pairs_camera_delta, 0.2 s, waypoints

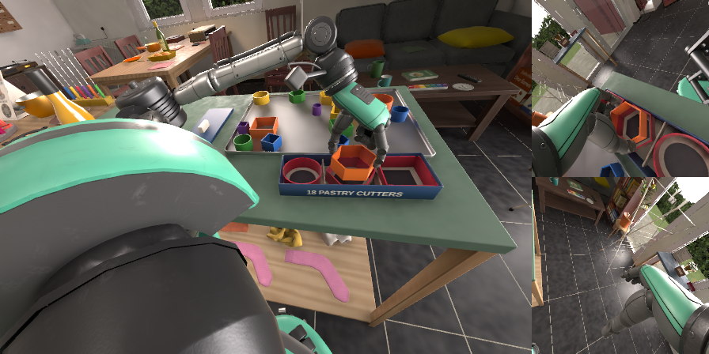R 462 7 -116, 14 70 70, 83 -47 31, 96, tips 15 -12 123, 21 106 124, 4 106 125, -13 107 122, -28 104 102. L 185 -45 399, 13 71 70, -77 -37 52, 51, tips 15 -1 125, 15 -90 125, 7 -45 63, -10 -42 56, -22 -42 51. Base. Head 57 40. Camera 354, -14 -70 -70

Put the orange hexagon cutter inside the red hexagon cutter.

R: position x=+0 y=+0 z=+0 | L: position x=+2 y=+8 z=+8 grip=-15 thumb thumb_x=+0 thumb_y=-9 thumb_z=+0 index index_x=+0 index_y=+8 index_z=+0 middle middle_x=+0 middle_y=+0 middle_z=+1 ring ring_x=+0 ring_y=+0 ring_z=+0 little little_x=+0 little_y=+0 little_z=+0 | base forward=+0 left=+0 turn_left=+0.0 | head pan=-0.1 tilt=-0.1
